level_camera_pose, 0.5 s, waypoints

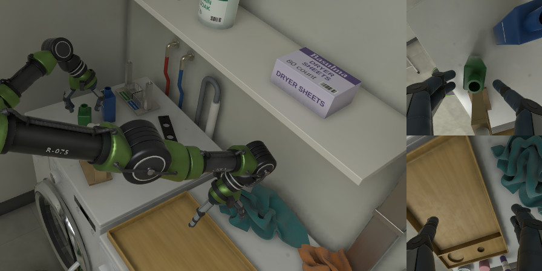R 188 948 702, 0 100 0, 93 0 36, 126, tips 0 -75 146, 12 74 147, -12 74 147. L -270 943 1109, 0 100 0, 99 0 14, 67, tips 0 42 145, 12 -41 146, -12 -41 146. Base. Camera 1086, 10 67 73, 99 -15 0
R547737425500600500593500536126t500500500i500500500m500500500 L433736527500600500599500514067t500500500i500500500m500500500 B500500500

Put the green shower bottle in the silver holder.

L433745527500600500599500514038t500479497i500516498m500516498
